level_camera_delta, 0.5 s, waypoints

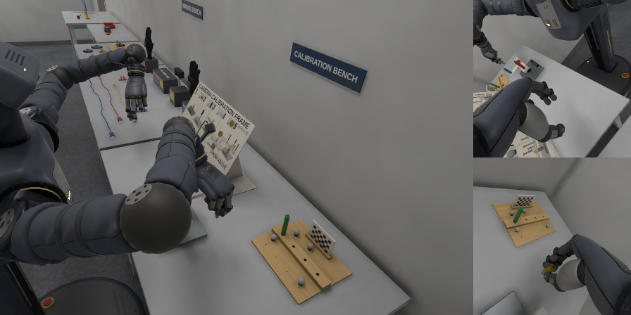R -8 531 556, 1 100 0, 86 -1 -51, 4, tips 14 36 124, 25 53 126, 5 55 125, -10 43 56, -22 42 51. L -353 512 1024, 0 100 0, -15 0 99, 46, tips 15 -16 125, 24 -77 125, 6 -77 125, -10 -41 66, -21 -39 60. Base. Camera 683, 4 55 83, 100 -8 0

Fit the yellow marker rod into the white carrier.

R406499530499501501496t502514495i497491496m500494497r499500500l500500500 L500500500500500500501i500500500m500500500r500500500l500500499 B500500500
